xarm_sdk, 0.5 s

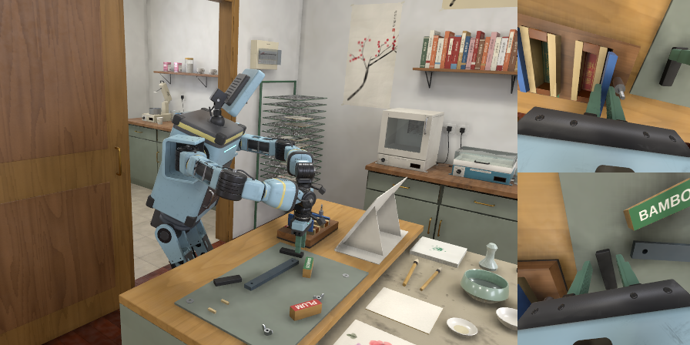R 536 -274 48, 0 0 -100, -17 -99 0, 44. L 507 -97 109, 0 0 -100, -35 -94 0, 11. Base. Camera 717 -1746 742, -23 94 -26, 97 25 4
right.set_servo_cartesian([535.7, -274.4, 48.1, -179.8, 0.2, -9.9])
right.set_gripper_position(340)
left.set_servo_cartesian([507.4, -97.4, 108.8, -179.8, 0.0, -20.7])
left.set_gripper_position(86)
base.move(0.0, 0.0, 0.0)

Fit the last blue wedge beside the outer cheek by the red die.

right.set_servo_cartesian([535.7, -274.5, 48.2, -179.7, 0.1, -9.9])
left.set_servo_cartesian([507.6, -96.4, 96.8, -179.8, 0.0, -20.7])
left.set_gripper_position(57)
